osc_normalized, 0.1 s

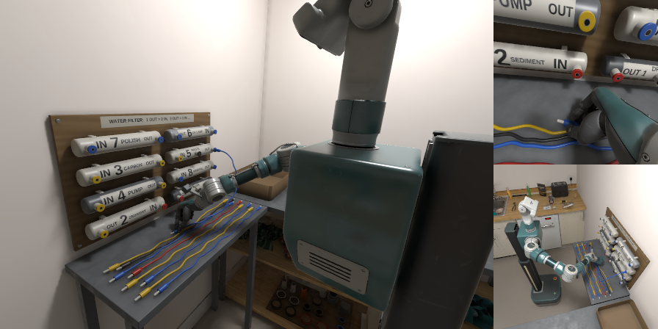R 647 -54 19, 8 45 -89, 98 -19 -1, 2, tips 16 29 124, 18 50 125, 7 43 70, -10 40 62, -21 39 56. Base. Camera -33 412 505, 58 -77 -27, -79 -61 5

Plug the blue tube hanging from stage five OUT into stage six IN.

[-0.002, 0.000, 0.001, 0.000, 0.000, 0.000, 1.00, 0.000, 0.000, 0.000, 0.000, 0.000, 0.000, 0.000, 0.000, 0.000, 0.000, 0.000, 0.000, -0.001, 0.006, -0.005, 0.000, 0.000, 0.000]
